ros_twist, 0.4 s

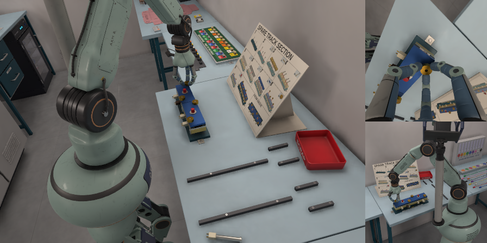R 320 359 93, 0 0 -100, 99 14 0, 19, tips 0 -18 147, 16 9 146, -15 9 147. Base. Camera 179 -620 677, 7 77 -63, 97 -20 -13

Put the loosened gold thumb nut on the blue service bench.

twist: {linear: {x: -0.002, y: 0.002, z: 0.000}, angular: {x: 0.02, y: 0.02, z: 2.07}}
gripper: {position: 0.004}
thumb: {thumb_x: 0.000, thumb_y: 0.011, thumb_z: -0.006}
index: {index_x: -0.013, index_y: -0.008, index_z: -0.010}
middle: {middle_x: 0.011, middle_y: -0.008, middle_z: -0.009}
cmd_vel: {linear: {x: 0.000, y: 0.000}, angular: {z: 0.000}}
